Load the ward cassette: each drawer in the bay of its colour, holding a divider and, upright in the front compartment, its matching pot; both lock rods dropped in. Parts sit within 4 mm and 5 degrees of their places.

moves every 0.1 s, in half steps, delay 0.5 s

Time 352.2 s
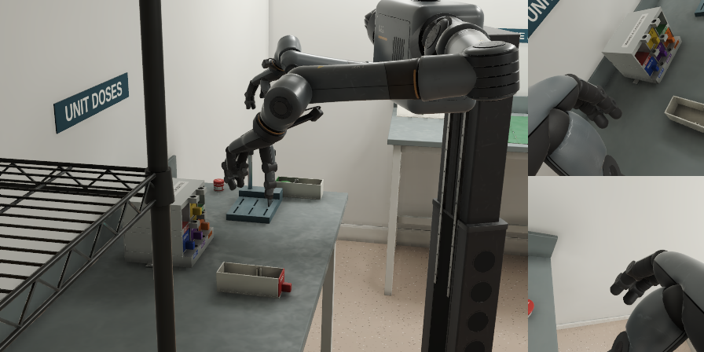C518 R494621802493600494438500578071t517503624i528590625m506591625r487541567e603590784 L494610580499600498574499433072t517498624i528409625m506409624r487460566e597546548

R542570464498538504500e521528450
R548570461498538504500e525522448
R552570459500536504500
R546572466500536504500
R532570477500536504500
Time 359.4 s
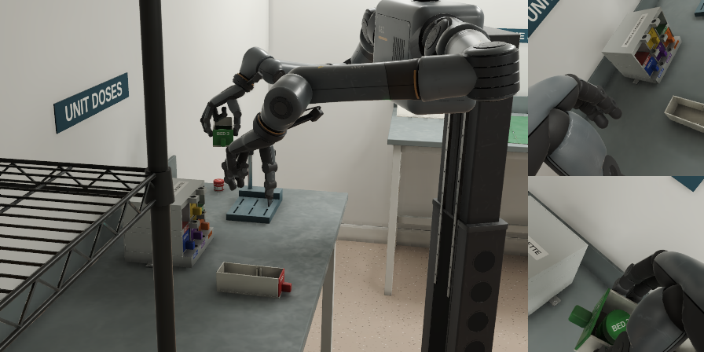C518 R470622729502599483400501491052t516511623i527579624m506580624r486542556e570590788 L494609580499600498574499433072t517498624i528409625m506409624r487460566e597547548

R534500421500464502500
R540500424500462500500
R545502430500462500500
R549508434500462500500
R552514441500462500500
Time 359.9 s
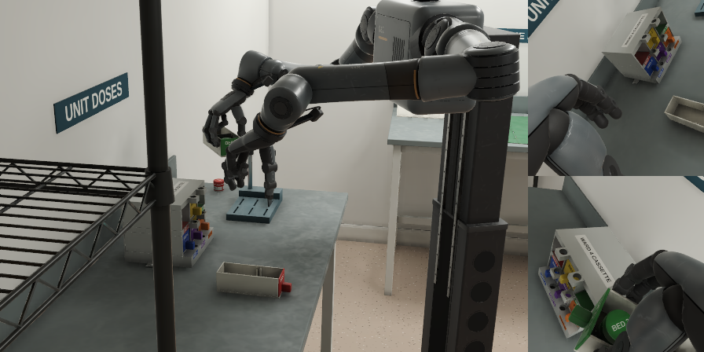C518 R475621705507599486410501456052t516511623i527579624m506580624r486542556e559590785 L494610580499600498574499433072t517498624i528409625m506409624r487460566e597547548

R553522449500462500500
R548532457500462502500
R540540464500462502500
R522546476500466500500
R508548485498472500500
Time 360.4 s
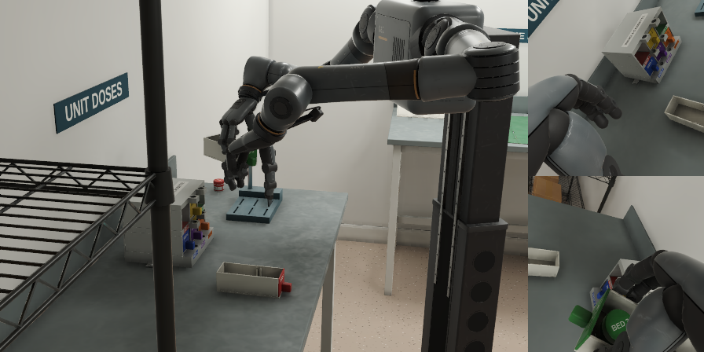C518 R487623686511599490431500428052t516511623i527579624m506580624r486542556e551592781 L494610580499600498574499433072t517498624i528409625m506409624r487460566e597547548

R501552492498482500500
R500556498500490500500
R500560500t504525496
R500562502
R500556502
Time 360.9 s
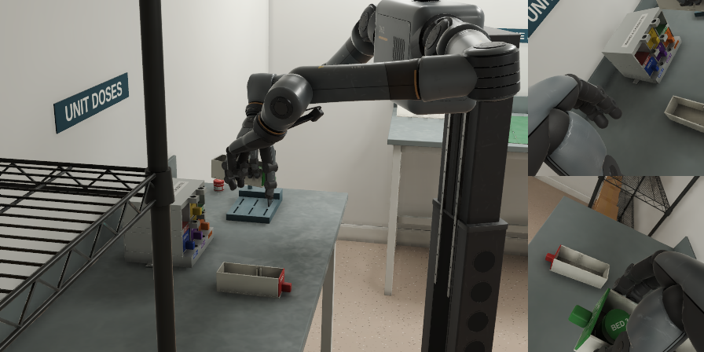C518 R497633677513599494459500409052t516511623i527579624m506580624r486542556e548593777 L494609580499600498574500433072t517498624i528409625m506409624r487460566e597547548

R500542500
R500524500
hold
hold
Rt501525496
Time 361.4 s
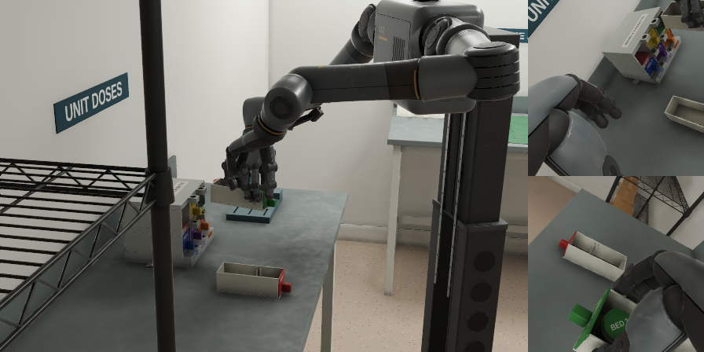C518 R497649676514599495465500406052t518511624i527579624m506580624r486542556e548596775 L494610580499600498574500433072t517498624i528409625m506409624r487460566e597547548

hold
R496502500502498504500
R490508499503498508500
R488510499505498509500
R490508499505498509500
